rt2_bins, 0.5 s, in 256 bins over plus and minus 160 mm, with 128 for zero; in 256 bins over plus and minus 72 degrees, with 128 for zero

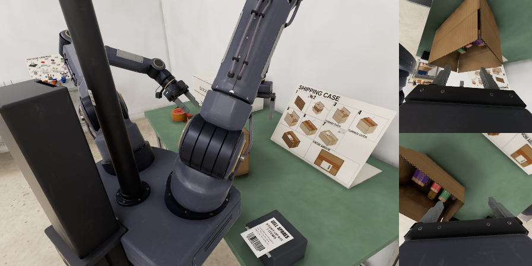R 469 -96 259, 0 0 -100, 18 -98 0, 110. L 426 177 253, 12 -70 -71, 98 18 0, 70. Base. Camera -250 -447 621, 66 58 -48, 62 -78 -9

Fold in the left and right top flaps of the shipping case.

0 128 129 128 128 128 128 0 128 129 128 128 128 128 92 123 213 108
